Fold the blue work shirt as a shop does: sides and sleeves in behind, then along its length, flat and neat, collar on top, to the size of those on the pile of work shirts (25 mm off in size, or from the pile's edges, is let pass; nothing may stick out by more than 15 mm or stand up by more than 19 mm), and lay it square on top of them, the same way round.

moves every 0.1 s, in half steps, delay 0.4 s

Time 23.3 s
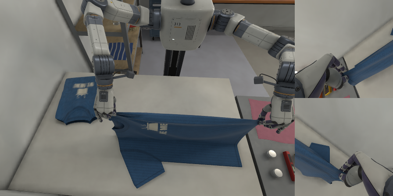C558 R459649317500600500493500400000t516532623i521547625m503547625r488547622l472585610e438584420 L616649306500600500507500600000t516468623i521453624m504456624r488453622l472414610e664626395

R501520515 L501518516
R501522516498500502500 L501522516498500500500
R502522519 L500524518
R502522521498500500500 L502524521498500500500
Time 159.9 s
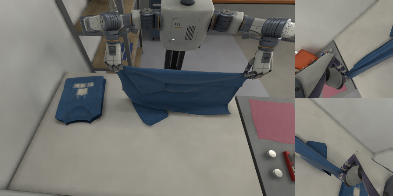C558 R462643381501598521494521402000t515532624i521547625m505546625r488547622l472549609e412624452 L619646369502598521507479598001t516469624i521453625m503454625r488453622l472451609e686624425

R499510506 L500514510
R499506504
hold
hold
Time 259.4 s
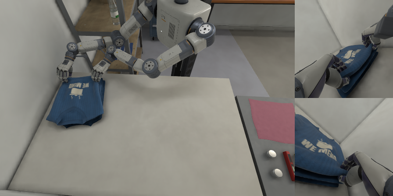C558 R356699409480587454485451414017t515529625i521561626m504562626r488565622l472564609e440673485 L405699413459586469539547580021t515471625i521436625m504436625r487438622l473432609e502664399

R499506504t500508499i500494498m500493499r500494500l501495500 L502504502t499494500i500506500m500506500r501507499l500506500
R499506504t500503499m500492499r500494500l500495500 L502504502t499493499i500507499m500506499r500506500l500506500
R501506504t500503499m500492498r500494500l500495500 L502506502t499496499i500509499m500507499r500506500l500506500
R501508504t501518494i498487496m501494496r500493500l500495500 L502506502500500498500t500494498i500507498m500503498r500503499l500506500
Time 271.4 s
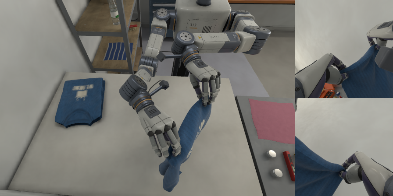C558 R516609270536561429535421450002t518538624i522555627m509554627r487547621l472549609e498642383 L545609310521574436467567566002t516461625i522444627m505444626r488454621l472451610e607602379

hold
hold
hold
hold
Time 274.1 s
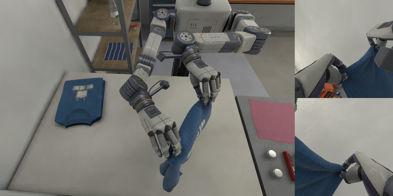C558 R516609270536561429535421450002t518538624i522555627m509554627r487547621l472549609e493641384 L545609310521574436467567566002t516461625i522444627m505444626r488454621l472451610e607602379

Re469476514
Re471472512
Re475472511
Re478468510
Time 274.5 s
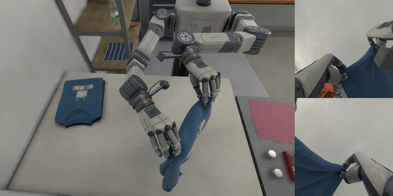C558 R516609270536561429535421450002t518538624i522555627m509554627r487547621l472549609e484637387 L545609310521574436467567566002t516461625i522444627m505444626r488454621l472451610e607603379

Re480470510
Re484468509 Le500498500
Re486468509 Le502498500
Re488468508
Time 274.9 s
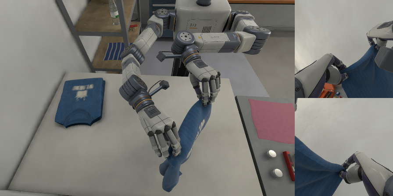C558 R516609270536561429535421450002t518538624i522555627m509554627r487547621l472549609e478631389 L545609310521574436467567566002t516461625i522444627m505444626r488454621l472451610e607603379

Re490468508
Re495474505
Re494472507
Re497472505
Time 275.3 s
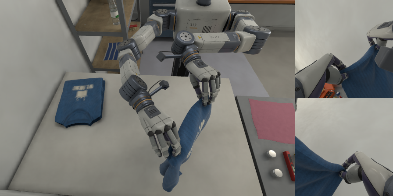C558 R516609270536561429535421450002t518538624i522555627m509554627r487547621l472549609e474622392 L545609310521574436467567566002t516461625i522444627m505444626r488454621l472451610e607602379

Re499474504
Re499480506
Re499478506
Re501474504
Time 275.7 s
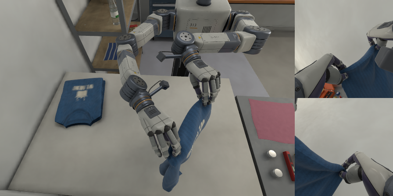C558 R516609270536561429535421450002t518538624i522555627m509554627r487547621l472549609e473618393 L545609310521574436467567566002t516461625i522444627m505444626r488454621l472451610e607602379

Re503474505
Re503478505
Re504480503
R502500500500502500500 L504500499500502500500
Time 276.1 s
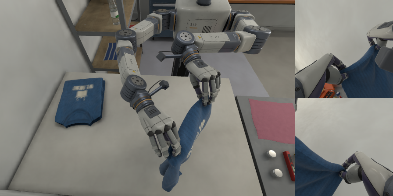C558 R516609270536561429535421450002t518538624i522555627m509554627r487547621l472549609e473611394 L545609310521574436467567566002t516461625i522444627m505444626r488454621l472451610e607602379

R502502502500504500500 L511502496500504500500
R502502502500506500500 L515502495500506500500
R504502503500506500500 L516502493500508500500
R508502502502508500500 L518502491500510500500
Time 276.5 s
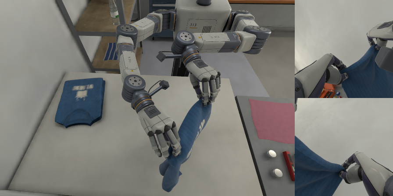C558 R516609270536561429535421450002t518538624i522555627m509554627r487547621l472549609e473608394 L545609310520574436467567566002t516461625i522444627m505444626r488454621l472451610e607602379

R508502502502510500500 L525504489500510500500
R509502504500512500500 L529504488500512500500
R511506506500514500500 L534506484500516500500
R513506507500516500500 L538506481500518500500
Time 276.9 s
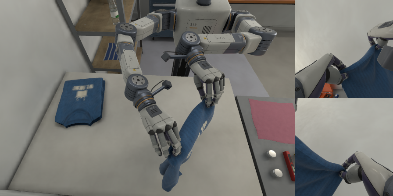C558 R517610270533561428533421448002t518538624i522555627m509554627r487547621l472549609e472607395 L548610308517574435471567568002t516461625i522444627m505444626r488454621l472451610e612603378

R513506509502520498500 L544506476500520500500
R516506509502522498500 L548508473500524498500
R520506510502522500500 L551508472500526500500e583510503
R522508513502522500500 L551508470500526500500
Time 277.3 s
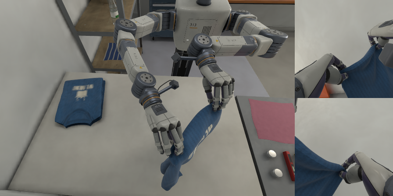C558 R519611271524561425527421445002t518538624i522555627m509555627r487547621l472549609e472602397 L555611304509574433479567571002t516461625i522444627m505444626r488454621l472451610e626605375

R522508513502524500500e522472500 L551508468500526500500
R524508513502526500500e522486494 L550508465500528500500
R526510513502526500500e522492490 L548510463500528500500
R525510515502524500500e526488491 L546510462500526500500
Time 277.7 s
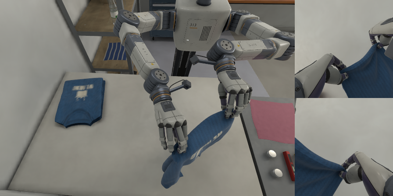C558 R522613273512562423516422440002t518538624i522555627m509555627r487547621l472549609e476593399 L566613298498574432493567574001t516461625i522444627m505444626r488454621l472451610e644608376

R525508515502522500500 L544508464500524500500
R526508513500522500500e529498486 L539508467500524498500
R526506513500520500500e524508482 L535506470500522500500
R522508511502518498500e523506486 L528506471500520500500
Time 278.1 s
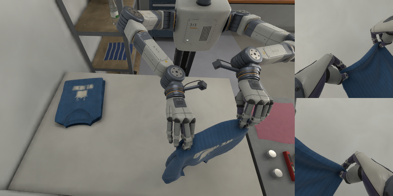C558 R526614276499563422506422437002t517538624i522555627m509555627r487547621l472549609e479591398 L574615291486574434506567574001t516460625i522444627m505444626r488455621l472451610e655611378

R520506510502516498500 L524506474500516500500
R519504508500514500500 L520504480500514500500
R515502507500510500500 L518502483500512500500t504459477
R511502506500508500500 L515502487500510500500
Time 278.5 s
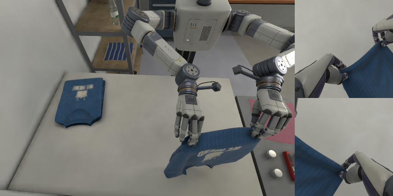C558 R531616279488563424496423437002t517538624i522555627m509555627r487547621l472549609e485591395 L582616284475574438519567572001t517460625i522444627m505444626r488455620l472451610e664614380

R509502506500508500500 L513502488500508500500
R509502504500508500500 L510500492500506500500
R507500504 L507500493500504500500
R504500503502502500500
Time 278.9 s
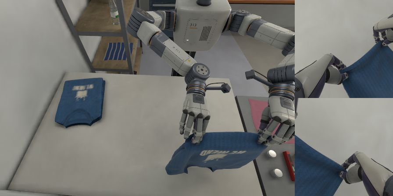C558 R535617281481564425490423437002t517538624i522555627m510555627r487547621l472549609e490591393 L586617280469574441527567570002t517460625i522443627m505444626r488456620l472451610e666614382

L500500498498502500500
R500498500
L500500500500500500500
hold
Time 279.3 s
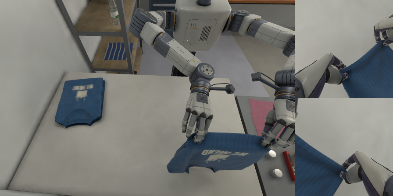C558 R537618282478564426487423437002t517538624i522555627m510555627r487547621l472549609e493591392 L588618278467574442530567568002t517460625i522443627m505444626r488456620l472451610e667613382

hold
hold
hold
hold
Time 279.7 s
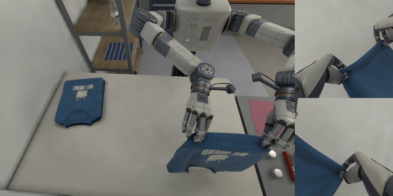C558 R537618282477564427487424437002t517538624i522555627m510555627r487547621l472549609e493590392 L588618278467574442530567568002t517460625i522443627m505444626r488456620l472451610e667613382

L500500502
hold
hold
hold
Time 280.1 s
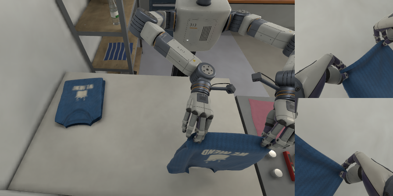C558 R537618282477564427487424437002t517538624i522555627m510555627r487547621l472549609e493590392 L588618278466574442530567568002t517460625i522443627m505444626r488456620l472451610e667613382

hold
hold
hold
hold
hold
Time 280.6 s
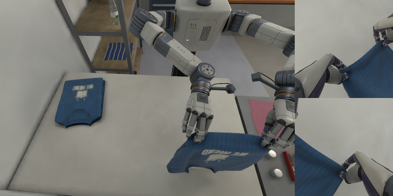C558 R537618282477564427487424437002t517538624i522555627m510555627r487547621l472549609e493590392 L588618278466574442530567568002t517460625i522443627m505444626r488456620l472451610e667613382

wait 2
R501506506 L501506506
R500514510 L500514510
R499518514 L502518513
R501520515 L501518515
R501520516502500498500e493498503 L503520517502500498500
R503522517502498498500e493498503 L503522517
R502524519e491502502 L502524519
